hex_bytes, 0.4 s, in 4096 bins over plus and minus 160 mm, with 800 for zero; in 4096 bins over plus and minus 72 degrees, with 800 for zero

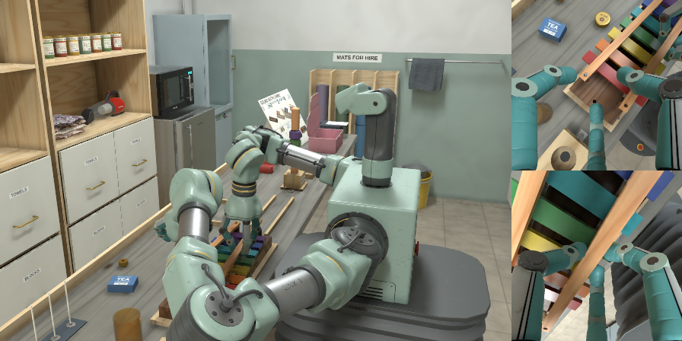R -38 568 1145, -5 100 3, 96 6 -28, 21, tips 0 -21 147, 14 9 146, -15 9 145. L -156 465 970, -22 71 67, 66 -39 63, 50, tips 0 33 147, 28 -17 146, -28 -17 147. Base. Camera 665, 0 30 95, 100 1 0

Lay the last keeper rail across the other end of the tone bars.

8007FE868800800800F5E800800800800800800800800800800800800800800800A56800800800800800800800800800800800800
